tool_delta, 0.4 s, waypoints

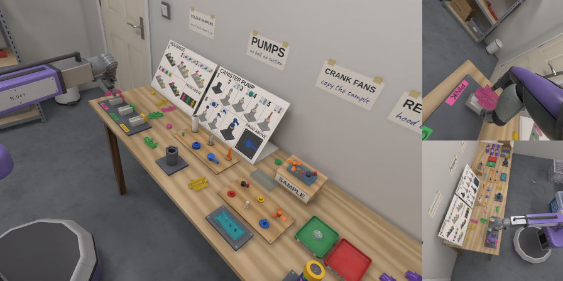R -461 662 1165, 17 98 13, -64 1 77, 24, tips 15 14 122, 15 74 123, 7 32 73, -8 29 67, -16 31 58. Base. Camera 745, 6 63 78, 100 -10 0

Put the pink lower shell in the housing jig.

R503503502498499496485t499507499i501493500m500500501r500501498l500500501 B500500500
